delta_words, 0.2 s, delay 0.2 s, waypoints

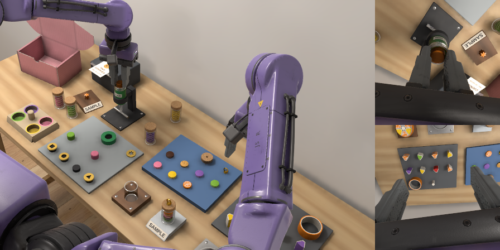R 174 675 615, 0 100 0, -82 0 57, 94. L -137 839 1054, 0 100 -1, -97 0 26, 23. Base. Camera 983, 5 69 72, 100 -7 0

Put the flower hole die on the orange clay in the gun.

R right 0 L right 3 up 4 near 12 tipaway 0 open 15 B500500500
